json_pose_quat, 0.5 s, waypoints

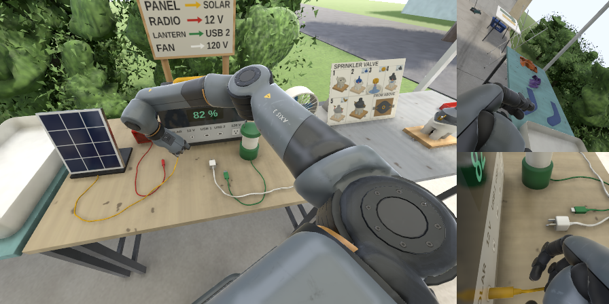R 646 -113 63, 53 -1 -85, -66 -63 -41, 13, tips 17 26 107, 26 67 108, 6 44 75, -13 41 67. L 268 517 419, 90 -36 -25, -34 -93 15, 96, tips 17 13 122, 29 -106 123, 6 -107 125, -18 -107 121. Base. Head -32 46. Camera 119 -43 540, 59 -36 -72, -53 -85 0
{"right": {"position": [0.646, -0.113, 0.063], "rotation": [0.115, -0.866, 0.417, -0.251], "gripper": 0.013, "thumb": [0.017, 0.026, 0.107], "index": [0.026, 0.067, 0.108], "middle": [0.006, 0.044, 0.075], "ring": [-0.013, 0.041, 0.067]}, "left": {"position": [0.268, 0.517, 0.419], "rotation": [0.164, 0.786, -0.090, 0.589], "gripper": 0.096, "thumb": [0.017, 0.013, 0.122], "index": [0.029, -0.106, 0.123], "middle": [0.006, -0.107, 0.125], "ring": [-0.018, -0.107, 0.121]}, "base": [0.000, 0.000, 0.000], "head": [-0.556, 0.808]}

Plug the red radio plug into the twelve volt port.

{"right": {"position": [0.614, -0.044, 0.062], "rotation": [0.035, -0.904, 0.352, -0.241], "thumb": [0.017, 0.025, 0.107]}, "left": {"position": [0.268, 0.518, 0.418]}, "base": [0.000, 0.000, 0.001]}
